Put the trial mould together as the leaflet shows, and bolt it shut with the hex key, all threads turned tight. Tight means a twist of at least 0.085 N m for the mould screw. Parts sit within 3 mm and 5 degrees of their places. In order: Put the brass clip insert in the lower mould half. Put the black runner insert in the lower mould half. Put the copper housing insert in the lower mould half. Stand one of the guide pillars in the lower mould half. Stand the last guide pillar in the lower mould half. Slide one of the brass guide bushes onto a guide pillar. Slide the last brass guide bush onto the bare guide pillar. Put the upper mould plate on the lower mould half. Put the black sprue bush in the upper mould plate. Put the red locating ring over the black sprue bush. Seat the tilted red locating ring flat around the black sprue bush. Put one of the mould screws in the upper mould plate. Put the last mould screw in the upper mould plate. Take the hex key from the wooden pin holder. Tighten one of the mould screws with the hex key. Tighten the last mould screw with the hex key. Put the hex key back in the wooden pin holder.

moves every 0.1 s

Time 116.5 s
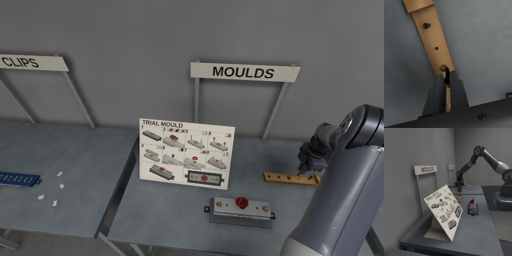C544 R618669360500600500489500401009e583558307

R453479481
R450484480
R449489479
R448491479
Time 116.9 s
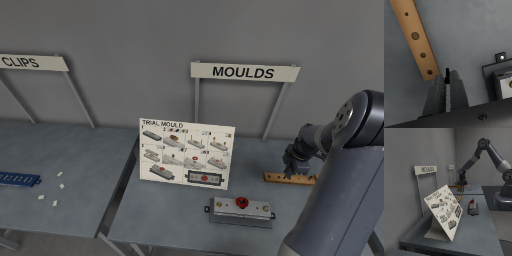C544 R596663352500600501490501401009e570545300

R449493479
R449495479
R450498480
R448499479
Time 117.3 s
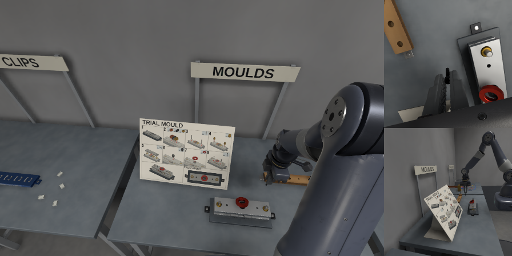C544 R574662343500600501490501401009e559538293

R449501479
R449503479
R449505480
R451507480
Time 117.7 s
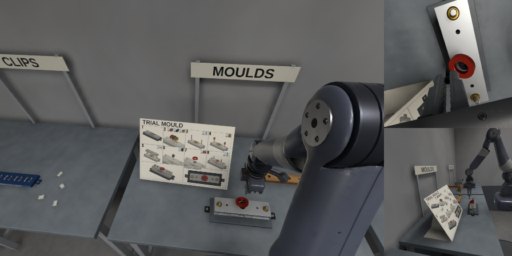C544 R551663334500600501490501401009e548534288

R455510482
R459512484
R472512489
R485511493
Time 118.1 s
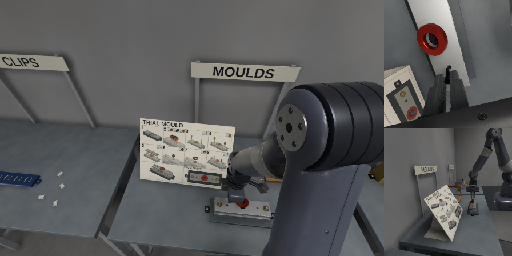C544 R537668329500600501490501401009e540534289

R494507497
R498504499
R500502500
hold
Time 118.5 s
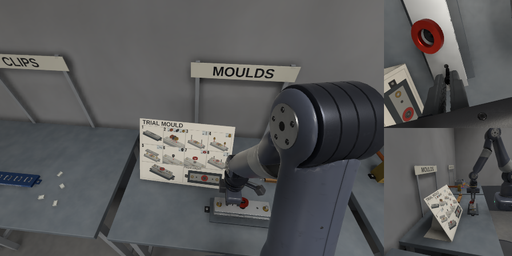C544 R535670328500600500490500401009e539535291

hold
hold
hold
R502500500
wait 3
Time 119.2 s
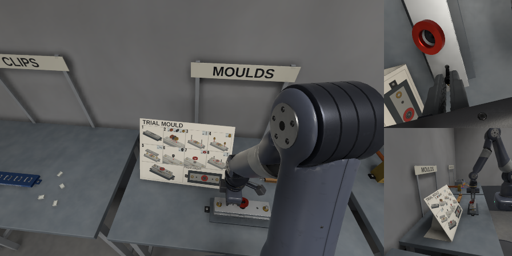C544 R536670328500600501490500401009e539536291

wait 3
R507490502
R516481505
R531481511
R544486516
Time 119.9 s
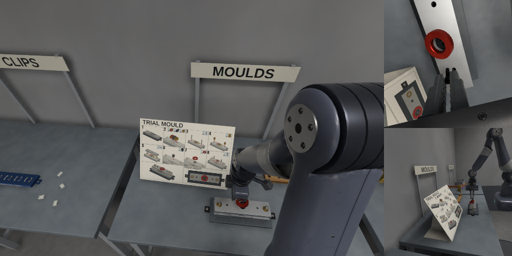C544 R543664331499600501490501401009e543533287

R551492519
R552497520
R553501520
R552503520
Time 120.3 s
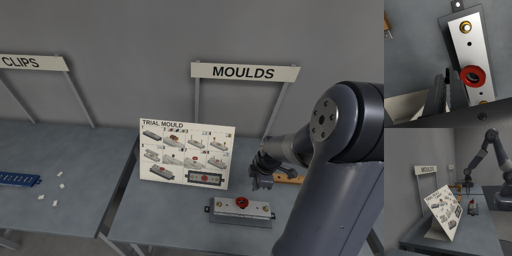C544 R565662340499600500489500401009e553536291

R552506520
R552507519
R552508519
R552509520
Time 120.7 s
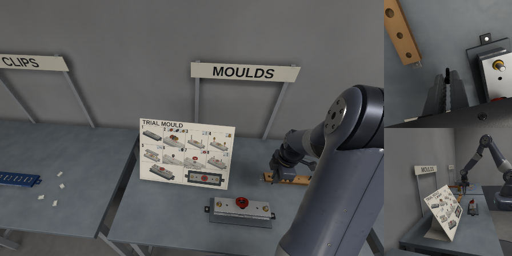C544 R587665348499600500490500401009e565542298

R551511520
R551512519
R551514519
R549515518
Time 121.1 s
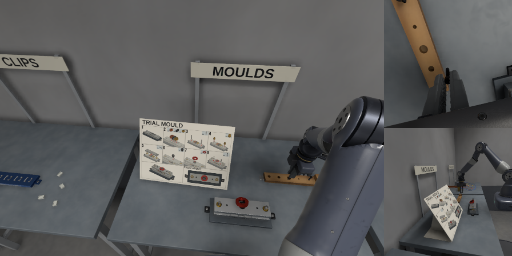C544 R609671357499600500490500401009e578553305

R546518517
R540519515
R526516510
R514512505
